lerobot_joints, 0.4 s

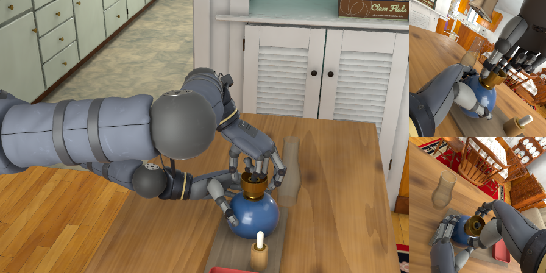R joints 105 51 -113 103 -119 89 -68, 568 -333 126, 1 0 -100, 54 -84 0, 63, tips 15 7 124, 23 86 125, 6 85 125, -10 39 64, -21 39 59. L joints 50 -15 -82 57 -30 -34 155, 568 -329 58, 23 -91 -34, -97 -20 -13, 96, tips 16 16 122, 22 -95 125, 5 -102 125, -12 -101 121, -28 -93 108. Torso joints 682. Base. Camera -109 -1003 719, 56 69 -46, 77 -63 0
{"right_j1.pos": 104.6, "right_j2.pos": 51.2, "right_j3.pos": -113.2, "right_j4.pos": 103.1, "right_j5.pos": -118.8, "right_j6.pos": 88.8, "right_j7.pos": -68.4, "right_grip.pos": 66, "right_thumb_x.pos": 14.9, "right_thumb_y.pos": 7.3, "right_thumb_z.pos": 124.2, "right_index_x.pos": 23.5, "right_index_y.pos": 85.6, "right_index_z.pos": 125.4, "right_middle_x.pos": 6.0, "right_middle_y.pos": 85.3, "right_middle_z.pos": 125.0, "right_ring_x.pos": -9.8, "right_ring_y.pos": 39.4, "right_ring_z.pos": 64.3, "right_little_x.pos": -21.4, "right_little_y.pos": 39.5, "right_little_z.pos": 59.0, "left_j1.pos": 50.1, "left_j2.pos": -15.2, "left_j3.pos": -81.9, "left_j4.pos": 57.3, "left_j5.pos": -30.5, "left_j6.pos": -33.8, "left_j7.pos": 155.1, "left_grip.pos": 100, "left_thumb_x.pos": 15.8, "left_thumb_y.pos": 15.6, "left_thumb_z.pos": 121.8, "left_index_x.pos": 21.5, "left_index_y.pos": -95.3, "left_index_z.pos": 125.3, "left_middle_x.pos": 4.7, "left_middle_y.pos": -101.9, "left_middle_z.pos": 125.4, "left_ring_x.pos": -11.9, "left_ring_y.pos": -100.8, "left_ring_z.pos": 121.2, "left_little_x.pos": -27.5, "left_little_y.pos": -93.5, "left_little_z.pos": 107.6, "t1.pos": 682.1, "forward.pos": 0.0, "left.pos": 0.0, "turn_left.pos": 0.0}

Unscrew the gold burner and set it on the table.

{"right_j1.pos": 102.9, "right_j2.pos": 36.8, "right_j3.pos": -115.2, "right_j4.pos": 80.7, "right_j5.pos": -96.4, "right_j6.pos": 106.0, "right_j7.pos": -33.2, "right_grip.pos": 66, "right_thumb_x.pos": 14.8, "right_thumb_y.pos": 7.5, "right_thumb_z.pos": 124.2, "right_index_x.pos": 23.5, "right_index_y.pos": 85.8, "right_index_z.pos": 125.4, "right_middle_x.pos": 6.1, "right_middle_y.pos": 85.2, "right_middle_z.pos": 125.0, "right_ring_x.pos": -9.7, "right_ring_y.pos": 39.8, "right_ring_z.pos": 65.5, "right_little_x.pos": -21.1, "right_little_y.pos": 39.5, "right_little_z.pos": 59.3, "left_j1.pos": 49.9, "left_j2.pos": -15.3, "left_j3.pos": -81.9, "left_j4.pos": 56.8, "left_j5.pos": -31.4, "left_j6.pos": -33.5, "left_j7.pos": 155.7, "left_grip.pos": 87, "left_thumb_x.pos": 13.5, "left_thumb_y.pos": -21.5, "left_thumb_z.pos": 127.0, "left_index_x.pos": 18.5, "left_index_y.pos": -69.6, "left_index_z.pos": 125.0, "left_middle_x.pos": 7.1, "left_middle_y.pos": -86.0, "left_middle_z.pos": 125.5, "left_ring_x.pos": -10.4, "left_ring_y.pos": -93.9, "left_ring_z.pos": 122.2, "left_little_x.pos": -27.1, "left_little_y.pos": -92.3, "left_little_z.pos": 107.9, "t1.pos": 683.4, "forward.pos": 0.2, "left.pos": 0.0, "turn_left.pos": 0.0}
